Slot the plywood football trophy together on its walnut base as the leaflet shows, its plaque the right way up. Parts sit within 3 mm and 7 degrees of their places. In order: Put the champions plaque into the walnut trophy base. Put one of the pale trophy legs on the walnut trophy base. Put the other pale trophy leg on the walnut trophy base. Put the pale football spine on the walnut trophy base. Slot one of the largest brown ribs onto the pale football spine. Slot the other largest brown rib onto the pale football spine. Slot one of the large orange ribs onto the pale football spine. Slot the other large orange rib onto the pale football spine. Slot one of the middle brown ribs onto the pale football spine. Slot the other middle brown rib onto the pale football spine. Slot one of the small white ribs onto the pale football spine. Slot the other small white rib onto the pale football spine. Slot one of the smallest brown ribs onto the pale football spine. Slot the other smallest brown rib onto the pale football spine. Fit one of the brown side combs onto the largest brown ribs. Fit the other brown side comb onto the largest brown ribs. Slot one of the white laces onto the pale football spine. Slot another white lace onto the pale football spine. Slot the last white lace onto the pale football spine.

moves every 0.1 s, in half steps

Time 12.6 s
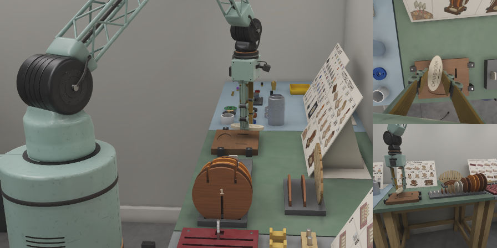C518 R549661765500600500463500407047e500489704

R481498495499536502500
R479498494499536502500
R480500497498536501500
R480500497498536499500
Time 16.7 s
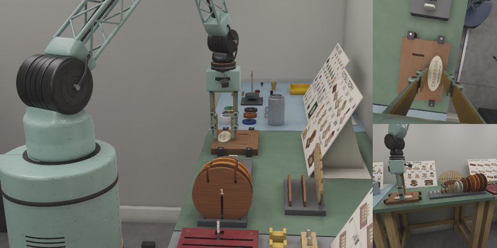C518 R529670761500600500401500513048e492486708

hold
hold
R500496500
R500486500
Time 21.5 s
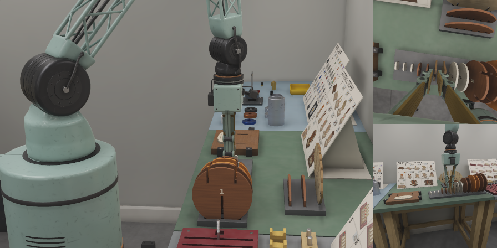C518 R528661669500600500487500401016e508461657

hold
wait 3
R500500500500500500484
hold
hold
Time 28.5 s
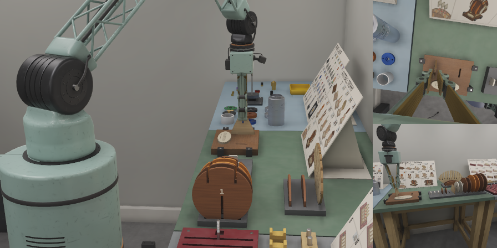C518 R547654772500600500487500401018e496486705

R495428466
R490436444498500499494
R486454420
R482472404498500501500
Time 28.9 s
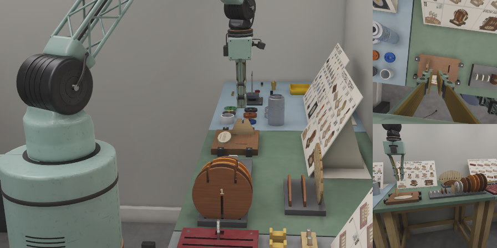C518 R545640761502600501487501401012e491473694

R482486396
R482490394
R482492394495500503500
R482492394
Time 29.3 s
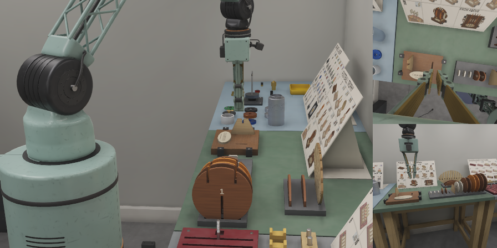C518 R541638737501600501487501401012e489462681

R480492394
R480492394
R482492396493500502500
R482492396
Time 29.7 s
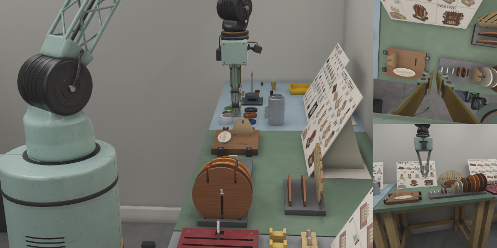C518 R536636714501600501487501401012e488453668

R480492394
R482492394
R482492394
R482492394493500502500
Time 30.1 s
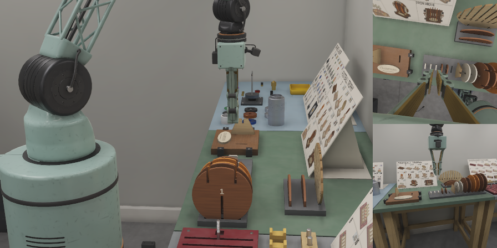C518 R532634691501600500487500401012e486446655

R480494396
R481500398
R484520409
R490540429
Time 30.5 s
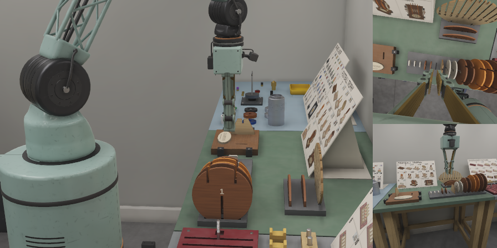C518 R528635669500600500487500401012e487442644

R493560455
R494566474
R498554491
R499532498
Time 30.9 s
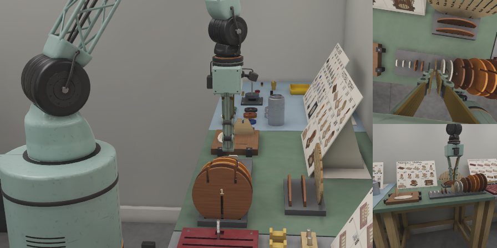C518 R527647662499600498487498401012e498450647

R498512499
hold
hold
hold
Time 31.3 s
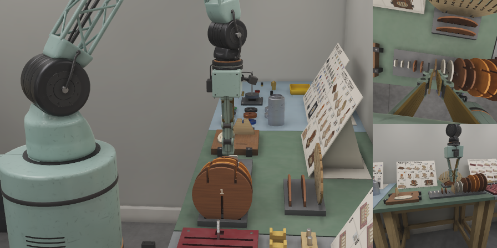C518 R527649662500600497487497401012e499451648

R502500501
hold
R502500501
hold
hold
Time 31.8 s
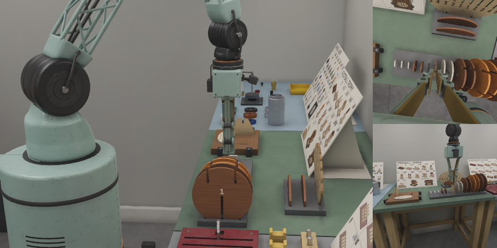C518 R527649662500600497487497401012e499451648

hold
R501510498
R501520498
R500536500
R498542499
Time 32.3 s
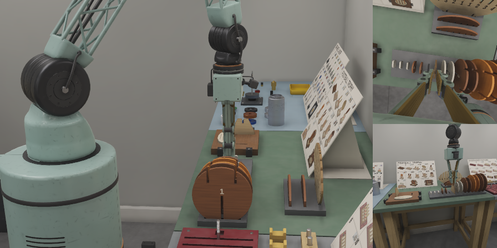C518 R527653662499600497487497401012e503454650

R500538500
R501524498
R500510500
R500504500
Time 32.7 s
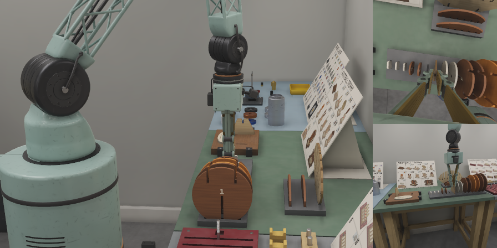C518 R527659662499600497487497401012e508459653

hold
hold
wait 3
R500500500500500500488
hold
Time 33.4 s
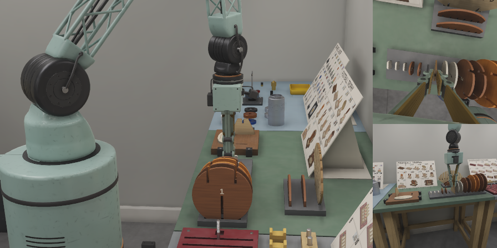C518 R527660662500600497487497401012e508459653

hold
hold
hold
hold
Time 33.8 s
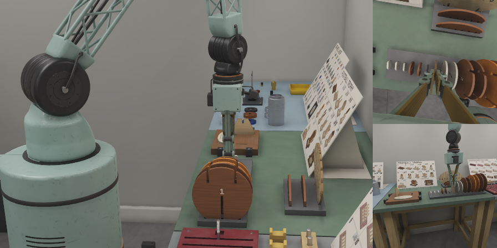C518 R527660662500600497487497401005e508459653

R500494500
R500484500
R500464500
R499442502
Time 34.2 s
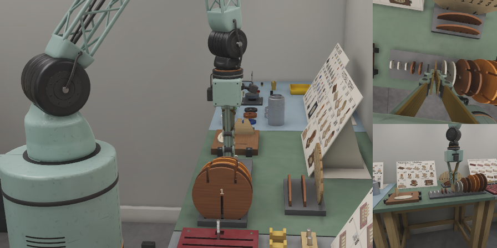C518 R527654662500600497487497401005e504456651

R502430515
R507428535
R511440561
R516460583
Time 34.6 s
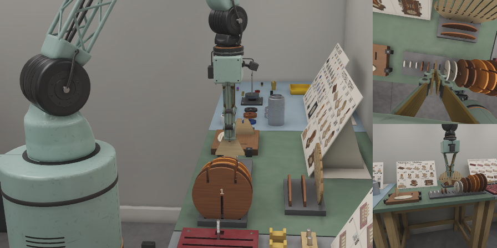C518 R529639671500600497487497401005e491446648

R519480600
R520492604
R520496604504500499500
R520496606506500500500
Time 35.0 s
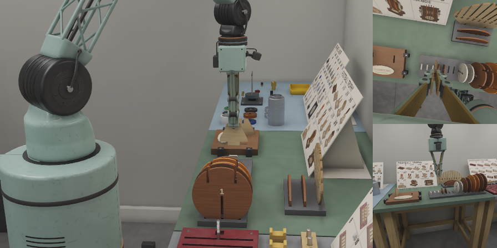C518 R533637694500600496487496401005e489449659

R520496606506500500500
R520496604506500500500
R522496605
R520496604506500500500
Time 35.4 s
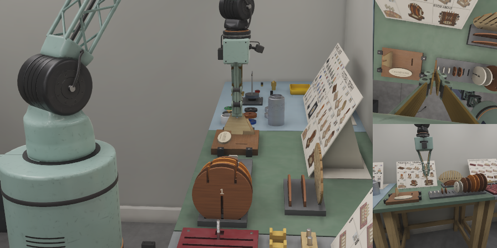C518 R538635717499600497487497401005e489454670

R520500606
R520502606
R518516596
R517536579
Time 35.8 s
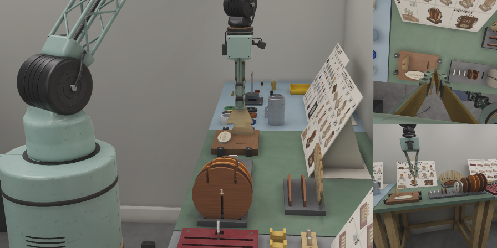C518 R542637738499600497487497401005e490462681

R512556557507500498500
R506568533
R503560513
R501544504
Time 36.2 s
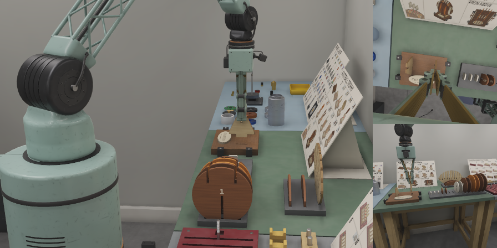C518 R544650745500600499487499401005e495472690

R500524500
hold
hold
hold
hold
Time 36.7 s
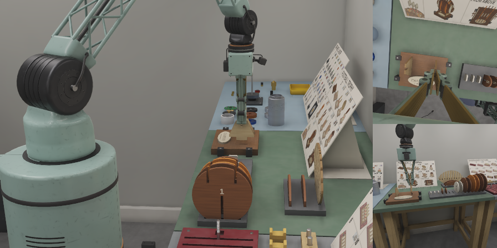C518 R544652745500600500486500401005e496473691

hold
R498502499
hold
hold
hold
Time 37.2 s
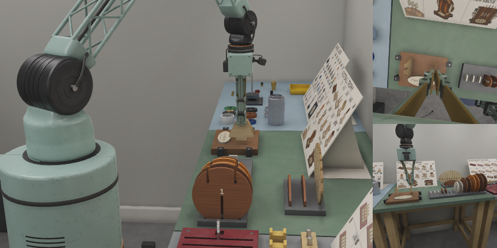C518 R543652745500600500486500401005e496473691

R500506500
R498514501
R498520501
R500522500
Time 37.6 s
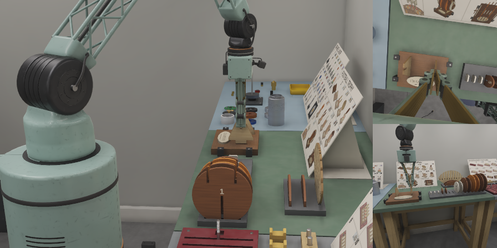C518 R543655745500600500486500401005e497475692

R502520501
R500516500
hold
hold
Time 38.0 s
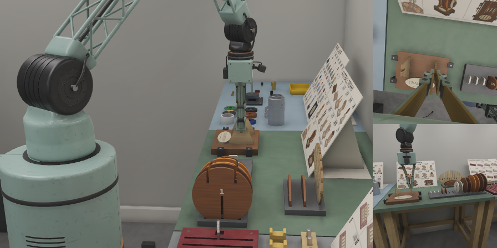C518 R543658745500600500486500401005e498477694

hold
R500500500
R500500500499500502512
hold
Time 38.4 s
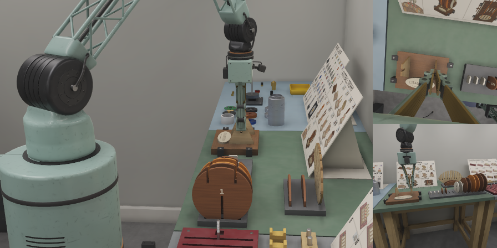C518 R543658745500600500487500401012e498477693

hold
hold
hold
R500490500
R500476500
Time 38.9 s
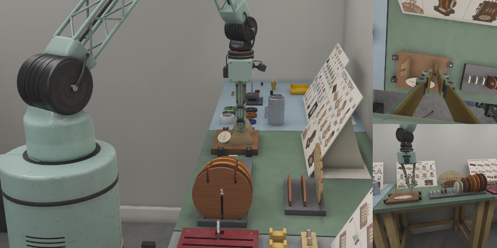C518 R543656745500600500486500401018e498477693

R501454496500498500500
R504436491500496500500
R512426470500488500500
R521428452500480500508
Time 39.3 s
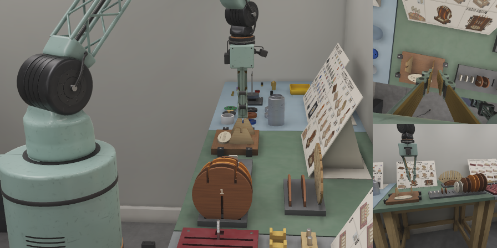C518 R545642740501600500493500400018e494468686

R530444431499472502500
R536462418498468501500
R537476414498466501500
R535478414498464501500
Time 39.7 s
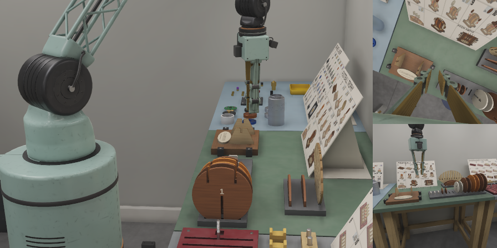C518 R552634723500600501518501402026e495460672

R537480413498464501500
R537482413496466499500
R537480414496466499500
R535480412496466499500
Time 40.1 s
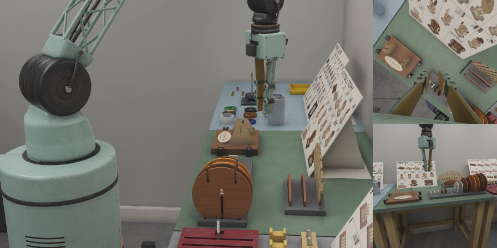C518 R560629703500600501544501410026e498455660

R539480413496466499500
R537480413496464499500
R537482413496464499500
R537482414496466499500
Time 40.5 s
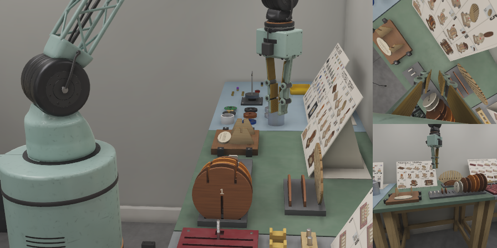C518 R568625684500600501567501426026e500451648

R537480414496466499500
R537480413496464499500
R537482413496466499500
R537480414496466499500
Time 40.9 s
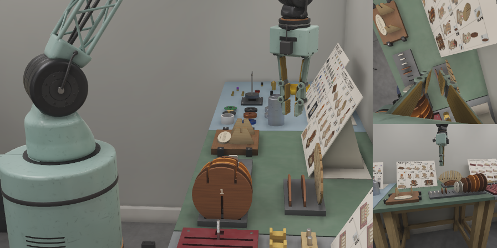C518 R576621665500600501584501446026e502449636

R537480414496464499500
R539480415496464499500
R537484414496466499500
R536492416496468499500
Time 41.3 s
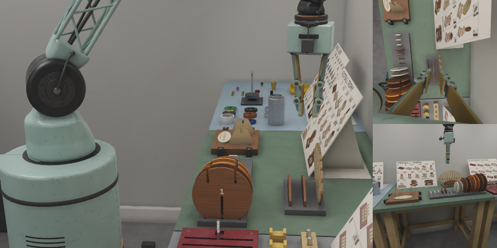C518 R584616646500600501596500471026e504448625

R531512429496472499500
R525534444496478499500
R516554463496486499500
R509562480498492499500
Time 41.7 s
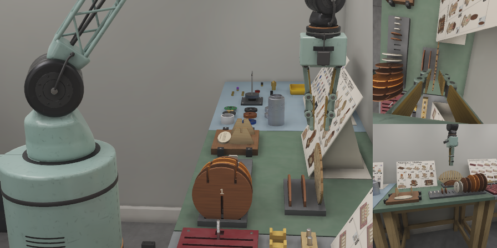C518 R588625635499600501599501486026e511451619

R504552493
R500532500
R498512501
R500504500499500498500
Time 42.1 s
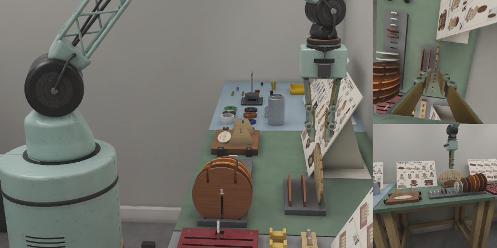C518 R589631635499600500599501486026e516455620

hold
hold
R499508502
R499520502
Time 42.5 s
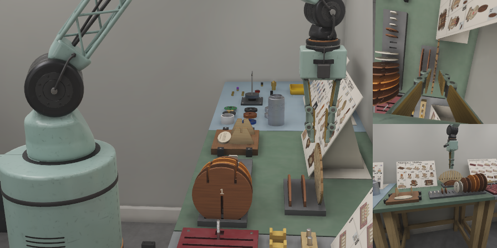C518 R589632635500600500599500486026e516455620

R500536500
R500546500
R500552500
R500548500
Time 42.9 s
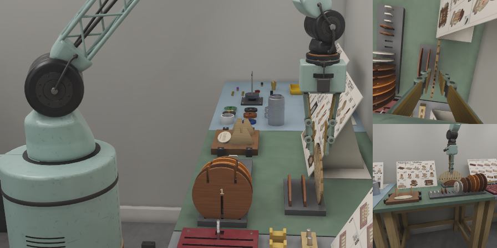C518 R589642635499600500599501486026e522460622

R500538500
R500524500
hold
R500502500
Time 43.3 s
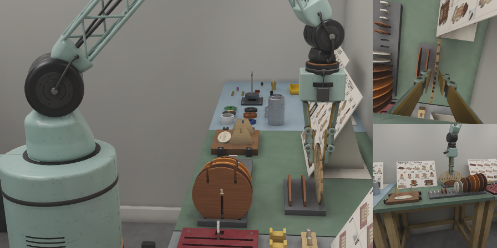C518 R589647635500600500599500486026e525464622

R500500500
hold
hold
hold
R500500500500500500474
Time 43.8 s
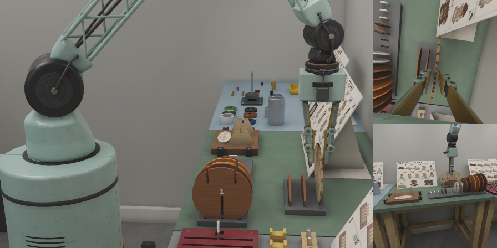C518 R589647635500600500599500486026e525464622

hold
hold
hold
hold
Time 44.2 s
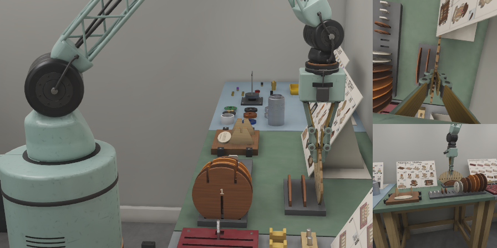C518 R589647635500600500599500486005e525464622

hold
R500498500
R500488500
R500476500
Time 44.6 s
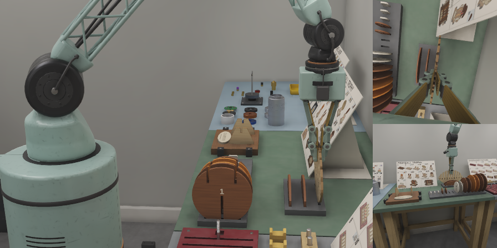C518 R589645635500600500599500486005e525463622

R497454503
R496434509
R491418527
R484416547
